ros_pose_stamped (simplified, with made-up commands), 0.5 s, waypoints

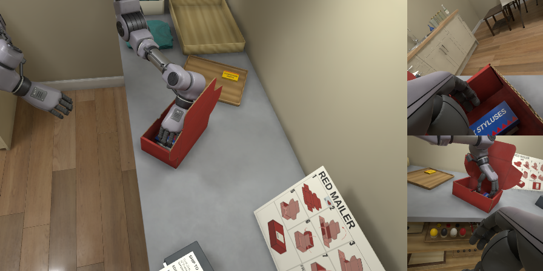R 268 -135 133, -23 30 -93, 80 60 0, 39, tips 15 19 125, 23 73 126, 5 74 126, -13 74 121, -34 74 109. L 551 134 66, 0 0 -100, -38 92 0, 52, tips 15 -13 124, 24 -80 125, 5 -80 126, -14 -80 122, -35 -80 110. Base. Camera 1080 -271 986, -40 45 -80, 62 78 12
right_pose: {position: {x: 0.2685, y: -0.1346, z: 0.1333}, orientation: {x: -0.439, y: -0.878, z: -0.085, w: 0.171}}
right_gripper: {position: 0.0395}
right_thumb: {thumb_x: 0.0153, thumb_y: 0.0192, thumb_z: 0.1248}
right_index: {index_x: 0.0228, index_y: 0.0733, index_z: 0.1257}
right_middle: {middle_x: 0.0050, middle_y: 0.0741, middle_z: 0.1256}
right_ring: {ring_x: -0.0132, ring_y: 0.0741, ring_z: 0.1215}
right_little: {little_x: -0.0338, little_y: 0.0742, little_z: 0.1092}
left_pose: {position: {x: 0.5506, y: 0.1341, z: 0.0655}, orientation: {x: 0.195, y: -0.981, z: -0.001, w: 0.000}}
left_gripper: {position: 0.0520}
left_thumb: {thumb_x: 0.0145, thumb_y: -0.0133, thumb_z: 0.1240}
left_index: {index_x: 0.0235, index_y: -0.0802, index_z: 0.1249}
left_middle: {middle_x: 0.0050, middle_y: -0.0803, middle_z: 0.1258}
left_ring: {ring_x: -0.0137, ring_y: -0.0802, ring_z: 0.1220}
left_little: {little_x: -0.0350, little_y: -0.0800, little_z: 0.1098}
base: {forward: 0.0000, left: 0.0000, turn_left: 0.000}

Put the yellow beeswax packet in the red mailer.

right_pose: {position: {x: 0.2684, y: -0.1343, z: 0.1333}, orientation: {x: -0.439, y: -0.878, z: -0.085, w: 0.171}}
right_gripper: {position: 0.0396}
right_thumb: {thumb_x: 0.0150, thumb_y: 0.0187, thumb_z: 0.1247}
right_index: {index_x: 0.0226, index_y: 0.0734, index_z: 0.1257}
right_middle: {middle_x: 0.0050, middle_y: 0.0742, middle_z: 0.1256}
right_ring: {ring_x: -0.0129, ring_y: 0.0737, ring_z: 0.1215}
right_little: {little_x: -0.0337, little_y: 0.0744, little_z: 0.1092}
left_pose: {position: {x: 0.5033, y: 0.2220, z: 0.1145}, orientation: {x: 0.217, y: -0.976, z: 0.001, w: -0.002}}
left_gripper: {position: 0.0626}
left_thumb: {thumb_x: 0.0145, thumb_y: -0.0083, thumb_z: 0.1240}
left_index: {index_x: 0.0235, index_y: -0.0851, index_z: 0.1249}
left_middle: {middle_x: 0.0050, middle_y: -0.0853, middle_z: 0.1248}
left_ring: {ring_x: -0.0143, ring_y: -0.0858, ring_z: 0.1221}
left_little: {little_x: -0.0365, little_y: -0.0865, little_z: 0.1098}
base: {forward: 0.0001, left: -0.0001, turn_left: 0.000}
